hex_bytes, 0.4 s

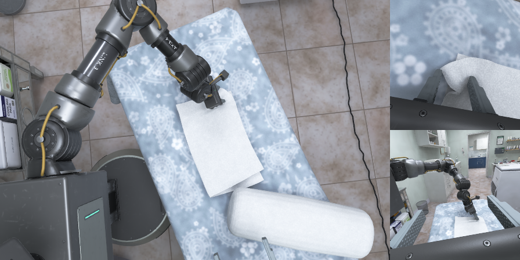R 111 697 -221, -34 7 94, 93 -14 34, 110. L 96 1070 237, 44 89 11, 34 -6 -94, 46. Camera 1872, 0 100 9, 100 0 0

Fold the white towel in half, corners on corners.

8008008008008008000007ED7FE82A800800800942
